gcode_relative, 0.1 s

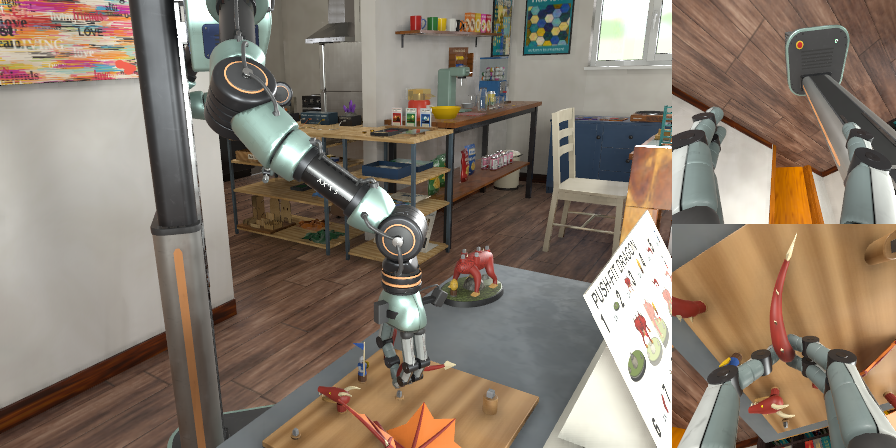R 244 -625 845, -1 0 -100, 31 -95 0, 2, tips 0 -10 144, 12 9 146, -12 8 146. L 134 248 1007, -23 -1 -97, -15 -99 5, 126, tips 0 75 145, 12 -74 147, -12 -74 147. Base. Camera -5 -1337 1323, 20 94 -29, 97 -22 -3

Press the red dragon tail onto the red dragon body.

T1 G91 G1 X7.6 Y9.2 Z12.8 A0.2 B0.0 C-1.3 S0.0
